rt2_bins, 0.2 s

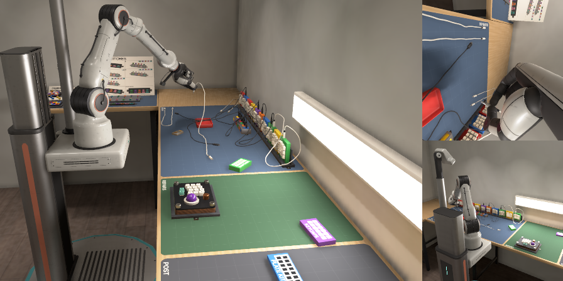R 526 588 191, 79 11 -60, -25 96 -15, 0, tips 25 54 155, 26 76 157, 9 65 88, -14 62 79, -31 60 71. Base. Camera 362 -1499 659, 11 93 -35, 99 -12 1

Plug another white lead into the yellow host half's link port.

0 141 135 129 136 123 128 255 128 128 128 128 128 128 128 128 128 128 128 128 128 128 128 128 128 128
